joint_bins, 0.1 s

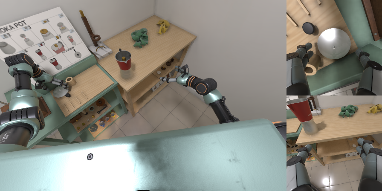R joints -13 33 123 48 -43 74, 523 -229 916, 78 44 -45, 49 -87 -1, 118, tips 0 -68 145, 12 67 146, -12 67 146. L joints 39 34 55 26 -98 -108, 559 528 833, 0 0 -100, -1 100 0, 113, tips 0 66 146, 12 -64 147, -12 -64 147. Torso joints 687. Base. Camera 117 -8 1429, 46 -6 -88, -13 -99 0

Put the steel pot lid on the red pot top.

128 128 128 128 128 128 239 128 128 128 128 128 128 128 128 128 128 127 126 127 130 129 228 128 128 128 128 128 128 128 128 128 128 128 128 128
